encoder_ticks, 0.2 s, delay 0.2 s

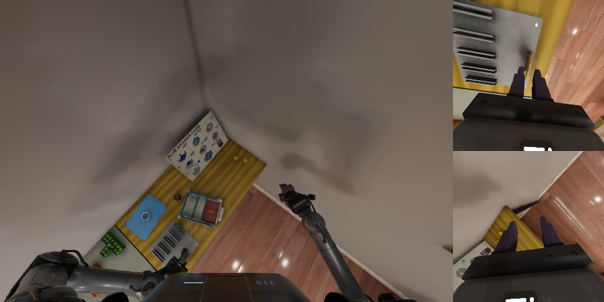R joints -31 26 -7 113 -10 -59 -72, 316 -311 999, 36 -9 -93, -91 -26 -33, 48. L joints 6 49 -113 101 19 -51 -128, -39 233 890, 0 0 -100, -62 -79 0, 20. Torso joints 739. Base. Head 0 69. Camera 216 0 1846, 36 0 -93, 0 -100 0
1698,2344,1967,3330,1935,1382,1232,48,2115,2610,761,3203,2265,1467,592,20,739,0,0,2048,2048,2829

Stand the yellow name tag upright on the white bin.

1698,2344,1968,3330,1934,1383,1232,48,2111,2595,770,3174,2248,1477,605,20,739,0,0,2048,2048,2829
